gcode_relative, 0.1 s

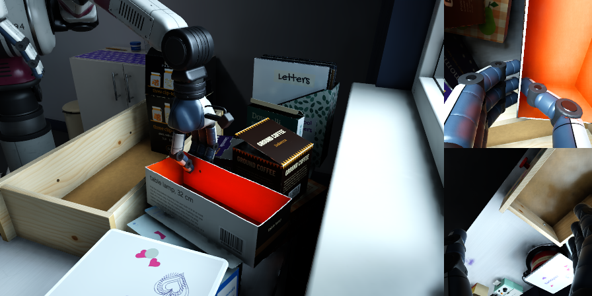R 535 71 341, 2 0 -100, 0 100 0, 126, tips 0 -75 145, 23 74 147, 0 74 147, -23 74 147. L 684 400 152, 2 -1 -100, 45 -90 1, 0, tips 0 10 144, 23 -5 147, 0 -5 146, -23 -4 146. Camera 1257 226 495, -82 34 -46, 38 92 0

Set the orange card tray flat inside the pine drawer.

T1 G91 G1 X0.8 Y0.1 Z7.0 A0.2 B0.5 C0.0 S126.1
T2 G91 G1 X-0.1 Y0.4 Z6.8
